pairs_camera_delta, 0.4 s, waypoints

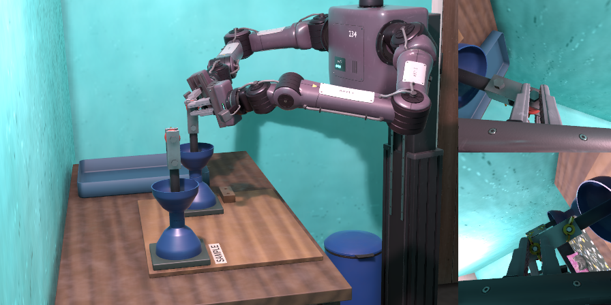R -103 -129 1976, -36 45 -82, 44 85 28, 14. L -91 -115 1913, -83 10 55, -30 -91 -28, 12. Base. Camera 683, -3 -97 -26

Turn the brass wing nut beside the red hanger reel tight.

R: position x=+2 y=+1 z=+0 rotation rx=+0.2 ry=+1.6 rz=-6.8 grip=-14 | L: position x=+1 y=+0 z=+0 rotation rx=-0.1 ry=+0.0 rz=+0.4 grip=-12 | base forward=+0 left=+0 turn_left=+0.0
